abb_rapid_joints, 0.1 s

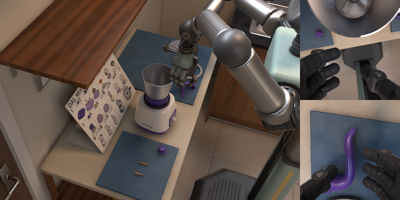R joints 100 37 -122 113 -64 -2 152, 461 -192 66, 0 -1 -100, 98 21 0, 33, tips 0 -26 145, 23 25 147, 0 24 147, -23 25 146. L joints 145 17 -122 115 -56 42 -101, 441 65 351, 0 0 -100, -28 -96 0, 28, tips 0 23 145, 23 -22 147, 0 -22 147, -23 -21 146. Torso joints 815. Base. Camera 289 1053 1291, 18 -65 -74, -95 -32 5
T_ROB_R: MoveAbsJ [100.3,36.8,-121.9,113.0,-63.6,-2.4,151.5], vmax, fine, tool0;
T_ROB_R: g_MoveTo 32.7;
T_ROB_R: Set_thumb [0.0,-26.1,144.9];
T_ROB_R: Set_index [23.0,24.9,146.5];
T_ROB_R: Set_middle [0.0,24.2,146.8];
T_ROB_R: Set_ring [-23.0,24.6,146.3];
T_ROB_L: MoveAbsJ [145.1,17.3,-121.9,114.9,-56.1,41.9,-101.1], vmax, fine, tool0;
T_ROB_L: g_MoveTo 27.7;
T_ROB_L: Set_thumb [0.0,23.5,144.8];
T_ROB_L: Set_index [23.0,-21.9,146.7];
T_ROB_L: Set_middle [0.0,-21.9,146.7];
T_ROB_L: Set_ring [-23.0,-21.2,146.4];
Set_torso [815.1];
Set_base [0.0,0.0,0.0];

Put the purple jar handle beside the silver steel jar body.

T_ROB_R: MoveAbsJ [96.2,36.7,-120.8,111.0,-63.2,-5.1,149.9], vmax, fine, tool0;
T_ROB_R: g_MoveTo 23.1;
T_ROB_R: Set_thumb [0.0,-21.9,143.9];
T_ROB_R: Set_index [23.0,22.5,146.0];
T_ROB_R: Set_middle [0.0,21.4,146.3];
T_ROB_R: Set_ring [-23.0,23.3,145.9];
T_ROB_L: MoveAbsJ [145.3,17.3,-121.8,114.8,-56.2,42.2,-101.2], vmax, fine, tool0;
T_ROB_L: g_MoveTo 27.5;
T_ROB_L: Set_thumb [0.0,23.6,144.8];
T_ROB_L: Set_index [23.0,-22.7,147.2];
T_ROB_L: Set_middle [0.0,-21.8,147.0];
T_ROB_L: Set_ring [-23.0,-21.6,146.5];
Set_torso [813.1];
Set_base [-0.1,-0.1,0.0];
